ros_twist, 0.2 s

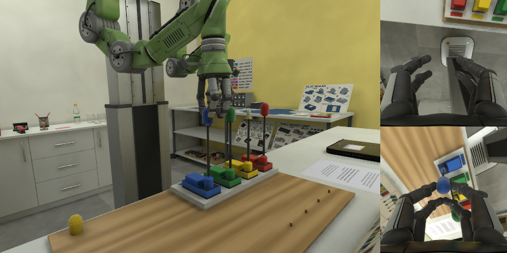R 428 -131 996, 0 0 -100, -88 47 0, 20, tips 18 -18 146, 18 18 146, -18 3 146, -18 -7 146. L 221 180 993, 0 0 -100, -4 -100 0, 49, tips 18 33 147, 18 -32 147, -18 -32 147, -18 32 147. Base. Camera 775 -579 1057, -69 71 -17, 72 69 -3

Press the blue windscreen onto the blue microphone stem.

right_twist: {linear: {x: 0.000, y: -0.001, z: -0.022}, angular: {x: 0.00, y: 0.00, z: 0.00}}
right_gripper: {position: 0.005}
right_thumb: {thumb_x: 0.000, thumb_y: 0.000, thumb_z: 0.000}
right_index: {index_x: 0.000, index_y: 0.000, index_z: 0.000}
right_middle: {middle_x: 0.000, middle_y: 0.000, middle_z: 0.000}
right_ring: {ring_x: 0.000, ring_y: 0.000, ring_z: 0.000}
left_twist: {linear: {x: 0.000, y: 0.000, z: 0.000}, angular: {x: 0.00, y: 0.00, z: 0.00}}
left_gripper: {position: 0.050}
left_thumb: {thumb_x: 0.000, thumb_y: 0.000, thumb_z: 0.000}
left_index: {index_x: 0.000, index_y: 0.000, index_z: 0.000}
left_middle: {middle_x: 0.000, middle_y: 0.000, middle_z: 0.000}
left_ring: {ring_x: 0.000, ring_y: 0.000, ring_z: 0.000}
cmd_vel: {linear: {x: 0.000, y: 0.000}, angular: {z: 0.00}}
